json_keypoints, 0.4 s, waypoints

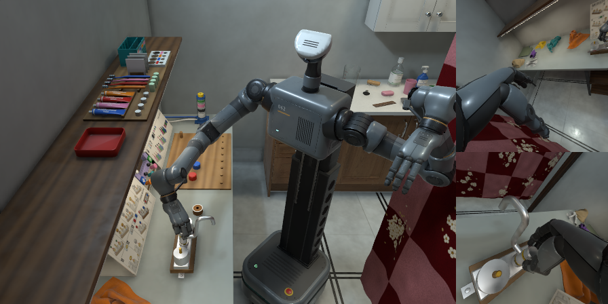R 613 -143 126, 0 -1 -100, 23 97 -1, 35, tips 16 21 124, 26 72 125, 6 73 125, -13 40 65. L 266 441 545, 0 0 -100, -100 0 0, 96, tips 17 13 122, 29 -106 123, 6 -107 125, -18 -107 121. Base. Camera 1124 594 1158, -58 -56 -60, -69 72 0
{"right": {"points": [613.2, -142.0, 245.7, 606.8, -169.2, 125.8, 619.7, -116.1, 125.5], "thumb": [16.4, 21.2, 123.9], "index": [25.8, 72.0, 124.9], "middle": [5.6, 72.6, 125.3], "ring": [-13.1, 40.0, 65.5]}, "left": {"points": [265.6, 441.3, 664.8, 207.7, 440.9, 544.7, 323.7, 441.0, 544.8], "thumb": [16.9, 12.7, 121.9], "index": [29.1, -106.0, 123.5], "middle": [5.6, -106.9, 124.6], "ring": [-18.0, -107.0, 121.0]}, "base": [0.0, 0.0, 0.000]}

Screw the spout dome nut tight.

{"right": {"points": [615.1, -142.6, 246.5, 618.4, -157.4, 126.5, 610.6, -127.5, 126.6], "thumb": [17.5, 28.9, 123.0], "index": [25.4, 65.4, 124.0], "middle": [5.6, 67.0, 124.0], "ring": [-13.3, 39.8, 65.8]}, "left": {"points": [265.9, 441.6, 664.7, 207.9, 441.2, 544.7, 323.9, 441.3, 544.7]}}
